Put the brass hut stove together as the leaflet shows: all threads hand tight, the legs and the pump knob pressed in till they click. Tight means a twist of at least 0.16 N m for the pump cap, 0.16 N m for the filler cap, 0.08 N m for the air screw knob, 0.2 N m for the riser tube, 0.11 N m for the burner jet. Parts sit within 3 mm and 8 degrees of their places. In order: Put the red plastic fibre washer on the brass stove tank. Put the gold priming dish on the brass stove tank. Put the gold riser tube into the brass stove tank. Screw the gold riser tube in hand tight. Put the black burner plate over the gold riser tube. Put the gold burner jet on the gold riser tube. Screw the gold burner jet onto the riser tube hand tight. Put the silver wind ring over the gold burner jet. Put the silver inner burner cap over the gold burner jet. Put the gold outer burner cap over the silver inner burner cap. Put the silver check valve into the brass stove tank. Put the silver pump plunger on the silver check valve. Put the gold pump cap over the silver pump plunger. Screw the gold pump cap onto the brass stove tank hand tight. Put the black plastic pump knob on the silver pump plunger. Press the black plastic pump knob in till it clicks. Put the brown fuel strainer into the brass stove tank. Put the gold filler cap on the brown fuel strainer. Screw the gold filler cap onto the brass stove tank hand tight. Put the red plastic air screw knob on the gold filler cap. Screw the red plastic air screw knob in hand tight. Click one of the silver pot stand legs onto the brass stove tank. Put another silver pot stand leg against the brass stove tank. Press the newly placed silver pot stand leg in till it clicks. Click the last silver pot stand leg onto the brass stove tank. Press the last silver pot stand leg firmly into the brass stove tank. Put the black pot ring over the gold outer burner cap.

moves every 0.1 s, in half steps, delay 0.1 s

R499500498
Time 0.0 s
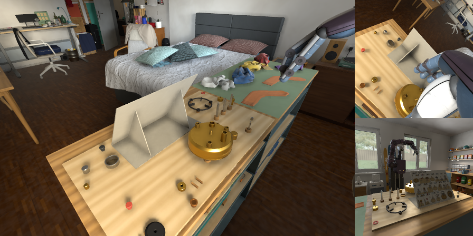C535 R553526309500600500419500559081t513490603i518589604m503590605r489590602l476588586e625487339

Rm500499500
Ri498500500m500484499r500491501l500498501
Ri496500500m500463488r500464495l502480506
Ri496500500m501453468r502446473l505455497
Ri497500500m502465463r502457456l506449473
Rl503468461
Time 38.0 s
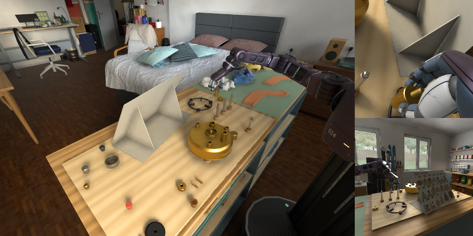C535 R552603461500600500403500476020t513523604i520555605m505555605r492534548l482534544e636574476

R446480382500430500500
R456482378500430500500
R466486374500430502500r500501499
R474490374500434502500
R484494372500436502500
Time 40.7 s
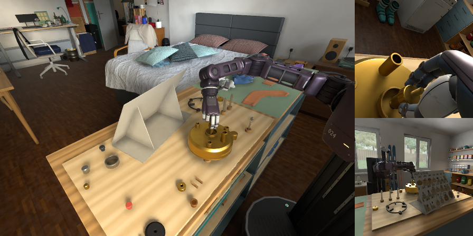C535 R535607390500600499501499400020t512523604i520555605m505555605r492535547l482535543e589565447

R502500498
hold
Rt500515496i498492498m500493498
Rt500505499i499497499m500498499
Rt500499500i500501500m500501500
Rt500497500i501503500m500503500
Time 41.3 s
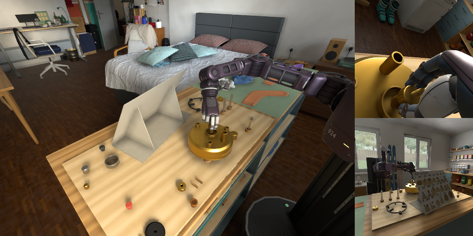C535 R535607390500600499501499400021t512522604i520556605m505556605r492535547l482535543e589566447

Rt500496500i500504500m500504500
Ri500503500
Rr500500501l500500501
Ri500501500r500499505l500500503
Rr500499504l500499503
R502496498l501498505
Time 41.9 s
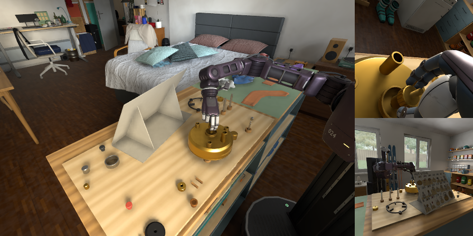C535 R535607390500600499501499400030t512518604i520560605m505560605r492535548l482535544e589566447

R502494500502500500500m501501500r500500502
Rt501500500l500500502
Rl500500502
Rr500500502
hold
Rt500504500i500496500m500495500r500499503
hold
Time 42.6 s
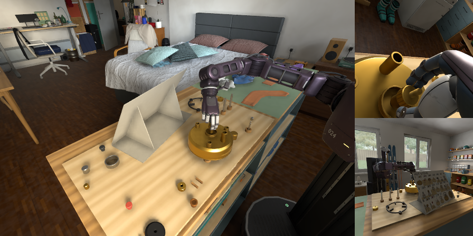C535 R535607391500600500501500400030t513518604i520561605m506561605r492534554l482533550e589565447

Rt500504500i500496500m500495500
Rt500504500i500501500m500501500
Rt500501500i500501500m500501500
Rt500507498i499496499m499495498r500501499
Rt501514496i499491498m499490497r500500498l500500498
Rt502520493i498488497m499487495r500500497
R502498498500504500500m500489496
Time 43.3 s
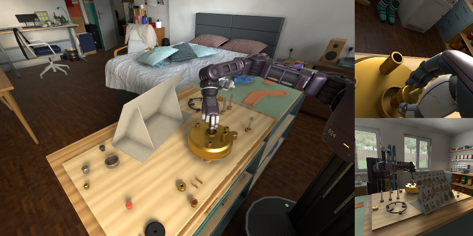C535 R535607391500600500501500400021t513523604i520557605m505557605r492534555l482533550e589565447

R502498498500524500500t502520493m500489496r500500498l501500498
R502498498500548502500r500500498
R502498500500578502500r500500498l501500498e538472538
R502498498500600500500r500500498l500500498e542448532
R502498498500602500500
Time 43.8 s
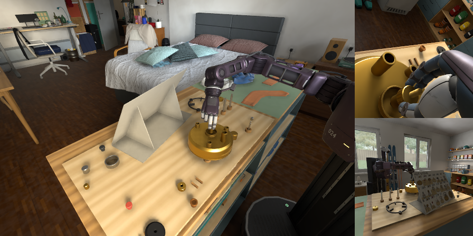C535 R535607391500600500468500405020t513524604i520556605m505556605r492533551l483533546e593563452

R502498498498594500500i499489497r499500498l500500498
R502498498498592500500
R502498498500594500500e490484484
R500498498500600500500r500501499l500501499
R500500498500610500500e464472446
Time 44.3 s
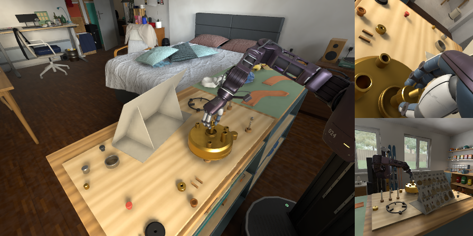C535 R535607390500600500407500464020t513524604i520556605m505556605r492533549l482533544e597552452

R500500498500612500500e464440418
R500498498500602500500e472422400
R500498500502584500500t501520493r500501499l500501499e482426400
R500498500502550500500
R502498500500518500500e498484476
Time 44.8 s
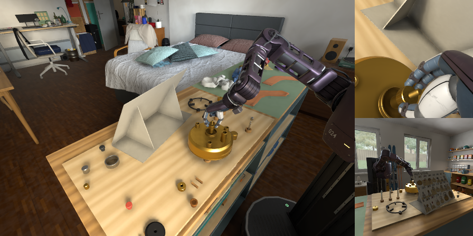C535 R535607390500600500415500552020t513523604i520556605m505556605r492534548l482535543e589537432

R502498502500504500500
Ri498491497r500501499
Rt501516495i499493498m500493497r500501500
Rt500506498i500498499m500498499
Rt500499500i500501500m500501500r500499500
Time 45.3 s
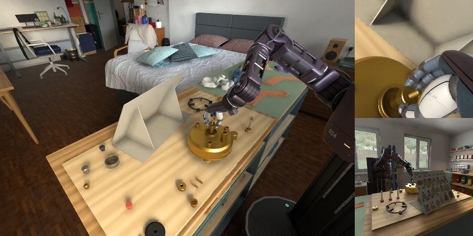C535 R535607390500600500420500559020t512523604i520555605m505556605r492536547l482535543e589535428

Rt500497500i500503500m500503500r500499500
Rt500497500i500505500m500505500
Rm500504500
Ri500502500m500502500
Rt500499500r500500501l500500501
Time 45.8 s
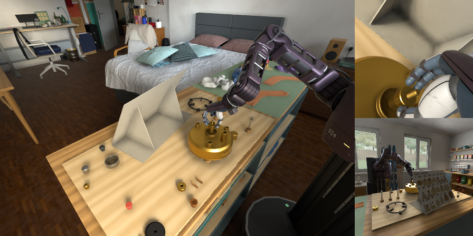C535 R535607391500600500420500559029t513519604i521561605m505561605r492535547l482535543e589535428

R502500496500496500500l500499503
R502500496500476500500r500499505
R502500498500450500500r500499503l500499503
R502498498500420500500i499501500m500501500e522542582
R502498498500398500500r500500504l501498503e530564600
R502500502500392500500
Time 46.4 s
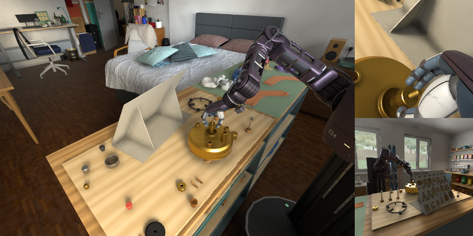C535 R535607390500600500404500529030t512518604i520561605m505561605r492534551l482534546e592539438

R502500500498398500500l501499502
R502498496498402502500l500500501
R500498496498406502500l500500501
R500498498500410500500
R500500500500408500500l500500501
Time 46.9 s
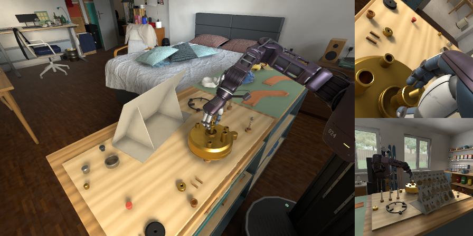C535 R535607391500600501420500441031t512518604i520561605m505561605r492534555l482533549e598551453

R500500500498404500500
R500500498498406500500
R502500496500414500500
R502498496500440502500r500500501
hold
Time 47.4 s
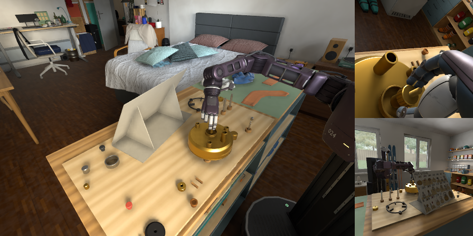C535 R535607391500600500490500401031t512518604i520561605m505561605r492534555l482533550e590563449

hold
R504500498500500500500
hold
Rt500501500i500499500m500498500
Rt500504500i500496500m500496500
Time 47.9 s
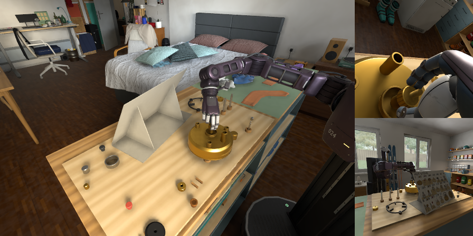C535 R535607391500600499501499400031t512518604i520561605m505561605r492534556l482533550e589565447

R502498498m500496500
Ri500496500m500496500
Rt500503500i500496500m500496500
Rt500501500i500496500m500501500
Rt500505499i500499500m500498499r500500499
Rt501513496i499495498m500494497r500500498l500500498
Rt502517495i499493498m500491497r500500497l501500498
R502498498502516500500t501513496m500493498e510490510
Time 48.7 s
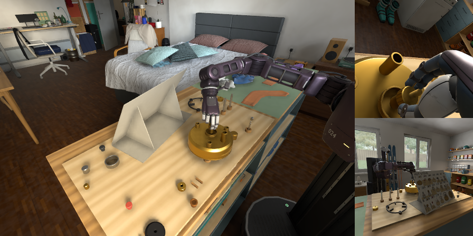C535 R535607391500600499501499400022t513523604i520557605m505557605r492534555l482533550e589565447

R502498498502540500500t501513496m500493498r500500498l501500498
R502498500500568500500i499493498r500500498e534474534
R502498500500588500500r499500498l500500498
R502498498500596500500t502514496i499492498m499492498r499500498l500500498e536446520
R502498498498592500500t502516495i499491497m499491497r500500498
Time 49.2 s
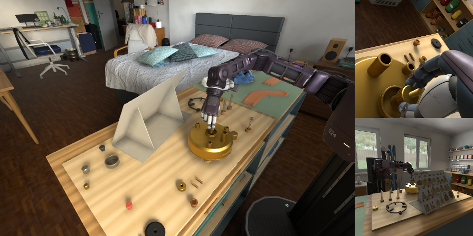C535 R535607391500600500458501409020t513524604i520556605m506557605r492534551l483533547e595559453

R502498498498588500500t502519494i498490497m499490496r500500498l500500498
R502500498500588500500t502520494r500501498l500501498e500474490
R502500498502592500500e484500484
R500498500500600500500i499489497r500501499
R500500500500610500500e464474444
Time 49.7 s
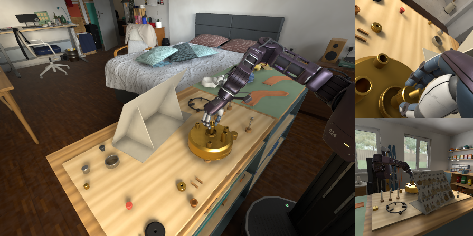C535 R535607390500600500405501470019t513524604i519556605m505556605r492534549l482533544e597550451

R500500498500608500500e464446418
R500500498500596500500r500501499l500501499e472428402
R502498500500574502500e486436412
R502498500502542502500
hold
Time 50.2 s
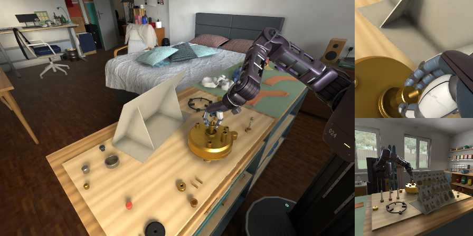C535 R535607390500600499416500555019t513524604i520556605m505556604r492535548l482534543e589537431

hold
Rt502517494i498492497m500493497r500501499
Rt500508498i499496499m500497499r500501500
Rt500499500i500501500m500501500r500499500
Rt500497500i500503500m500503500r500499500
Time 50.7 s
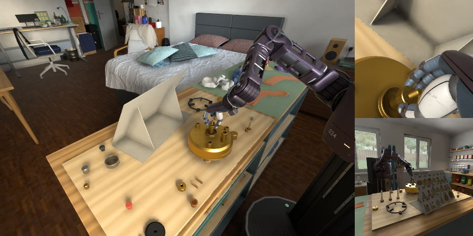C535 R535607390500600500420500560020t513523604i520556605m505555604r492536547l482535543e589536429

R502500500t500496500i500504500m500504500
hold
hold
Rr500500501l500500501
R502498496500498500500m500501500r500499505l500499504
R502498496500480500500i500501500
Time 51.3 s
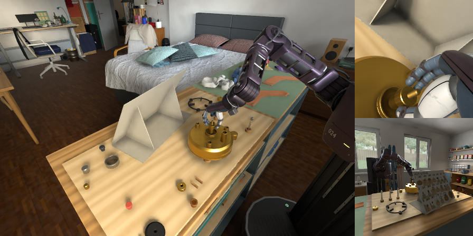C535 R535607391500600500420500559029t513518604i520560605m505560605r492535547l482535543e589536429

R502498498500456500500t500499500l500499502
R502498500500426500500l501499503e524526570
R502498498498402500500r500500502e530556596
R502500500498392500500
R502500502500396502500l500500502
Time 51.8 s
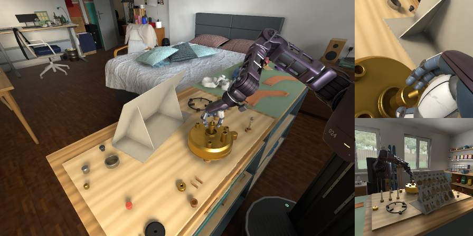C535 R535607390501600500401501513031t513518604i520561605m505561605r492534552l482533548e593542442

R502498498500402502500r500500502
R500498496500406500500
R498498498500408500500
R498498498498408500500
R500498498498406500500
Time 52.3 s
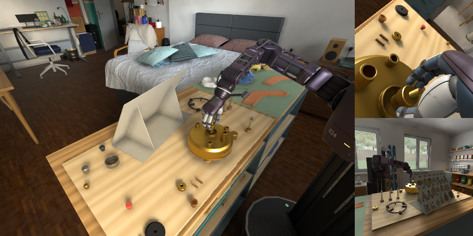C535 R535607391500600501423501437031t513517604i520561605m505561605r492534555l482533550e598553453

R502500498500406502500
R502500496500412502500
R502500496498434500500
R502498498498468500500
hold
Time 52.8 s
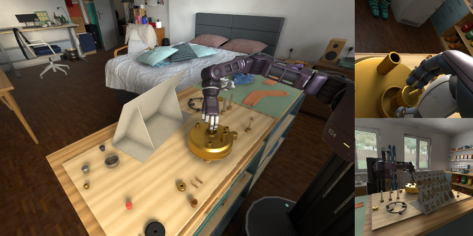C535 R535607390500600499498499400031t513517604i520561605m505561605r492534555l482533550e589564448

hold
R502500498502500500500
hold
hold
Rt500505500i500496500m501496500
